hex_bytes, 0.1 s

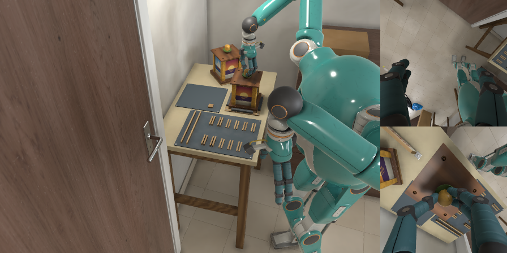R 224 922 1430, 0 100 0, 48 0 -88, 15, tips 0 -16 145, 12 14 146, -12 18 146. L 173 694 584, -1 100 1, -18 -1 98, 126, tips 0 75 145, 12 -74 147, -12 -74 147. Base. Camera 1111, -4 66 75, 100 5 0

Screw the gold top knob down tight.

800800800800800800FC080075A840800867833800873833800800800800800800000800800800800800800800800800800800800
